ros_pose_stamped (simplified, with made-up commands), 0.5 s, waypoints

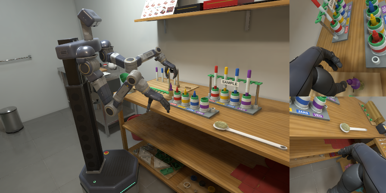R 481 -321 131, 0 0 -100, 100 0 0, 96, tips 15 -12 123, 21 106 124, 4 106 125, -13 107 122, -28 104 102. L 590 197 176, 0 -1 -100, -96 27 0, 33, tips 15 -23 124, 24 -70 125, 7 -71 126, -10 -40 66, -22 -39 59. Base. Camera 520 -1315 602, -10 93 -36, 99 7 -9
right_pose: {position: {x: 0.4814, y: -0.3212, z: 0.1308}, orientation: {x: -0.707, y: -0.707, z: 0.000, w: 0.001}}
right_gripper: {position: 0.0960}
right_thumb: {thumb_x: 0.0149, thumb_y: -0.0120, thumb_z: 0.1231}
right_index: {index_x: 0.0211, index_y: 0.1056, index_z: 0.1242}
right_middle: {middle_x: 0.0039, middle_y: 0.1063, middle_z: 0.1253}
right_ring: {ring_x: -0.0126, ring_y: 0.1067, ring_z: 0.1216}
right_little: {little_x: -0.0282, little_y: 0.1044, little_z: 0.1022}
left_pose: {position: {x: 0.5901, y: 0.1969, z: 0.1762}, orientation: {x: 0.604, y: -0.797, z: 0.004, w: 0.002}}
left_gripper: {position: 0.0329}
left_thumb: {thumb_x: 0.0155, thumb_y: -0.0228, thumb_z: 0.1244}
left_index: {index_x: 0.0237, index_y: -0.0704, index_z: 0.1253}
left_middle: {middle_x: 0.0067, middle_y: -0.0710, middle_z: 0.1256}
left_ring: {ring_x: -0.0098, ring_y: -0.0400, ring_z: 0.0659}
left_little: {little_x: -0.0216, little_y: -0.0391, little_z: 0.0594}
base: {forward: 0.0000, left: 0.0000, turn_left: 0.000}

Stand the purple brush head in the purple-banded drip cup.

right_pose: {position: {x: 0.4814, y: -0.3214, z: 0.1302}, orientation: {x: -0.707, y: -0.707, z: 0.000, w: 0.001}}
left_pose: {position: {x: 0.5876, y: 0.2035, z: 0.1022}, orientation: {x: 0.604, y: -0.797, z: 0.002, w: 0.002}}
left_gripper: {position: 0.0330}
left_thumb: {thumb_x: 0.0154, thumb_y: -0.0229, thumb_z: 0.1244}
left_index: {index_x: 0.0237, index_y: -0.0712, index_z: 0.1252}
left_middle: {middle_x: 0.0066, middle_y: -0.0715, middle_z: 0.1249}
left_ring: {ring_x: -0.0098, ring_y: -0.0401, ring_z: 0.0656}
left_little: {little_x: -0.0214, little_y: -0.0394, little_z: 0.0596}
